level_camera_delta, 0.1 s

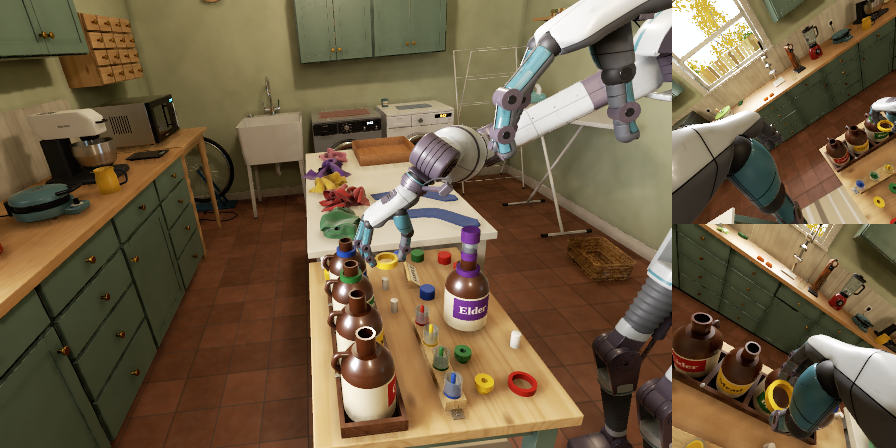R 81 465 801, 1 100 1, -100 1 -2, 47, tips 22 22 153, 34 90 155, 9 90 155. L 250 113 442, 0 100 0, 100 0 6, 119, tips 22 14 152, 30 -130 154, 6 -130 154. Camera 664, -3 42 91, 100 8 0

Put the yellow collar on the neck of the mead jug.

R470494453500498501485t501518497i499490498m500491498 L500501500500500500500
